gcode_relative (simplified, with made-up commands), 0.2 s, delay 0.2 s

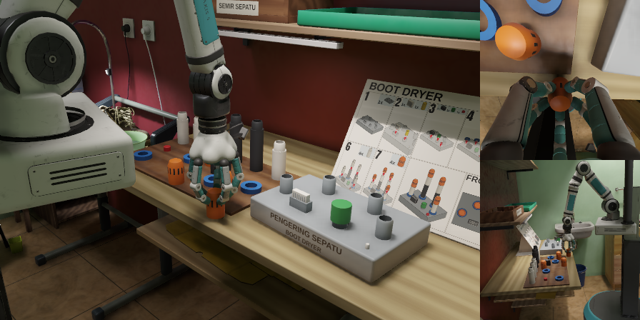R 397 104 817, 1 -2 -100, -58 -82 1, 35, tips 0 -25 146, 24 -8 146, 15 21 147, -15 21 146, -24 -8 146. Base. Camera -1 -692 1254, 47 80 -37, 87 -50 1

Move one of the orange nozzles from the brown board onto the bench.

G91 G1 X0.1 Y-1.0 Z-5.6 A0.4 B0.6 C-0.1 S20.6
